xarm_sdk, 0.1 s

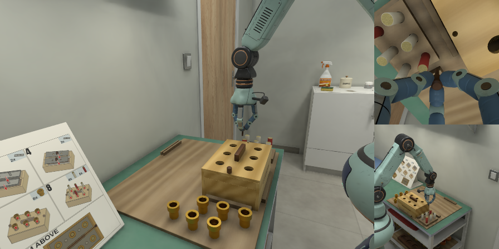R 426 34 146, 0 0 -100, 69 73 0, 7, tips 0 -12 146, 11 6 146, -9 5 146. Base. Camera 42 701 399, 68 -66 -30, -71 -71 -5
arm.set_servo_cartesian([425.5, 33.6, 146.3, 179.8, 0.2, 136.5])
arm.set_gripper_position(44)
arm.move_thumb(0.0, -12.2, 145.9)
arm.move_index(11.1, 6.5, 145.6)
arm.move_middle(-8.6, 5.2, 145.8)
base.move(0.0, 0.0, 0.0)

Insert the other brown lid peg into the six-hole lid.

arm.set_servo_cartesian([395.9, 58.0, 153.6, 180.0, -0.2, 136.5])
arm.set_gripper_position(0)
arm.move_thumb(0.0, 2.9, 137.5)
arm.move_index(-7.3, -4.2, 133.3)
arm.move_middle(10.5, -5.5, 132.4)
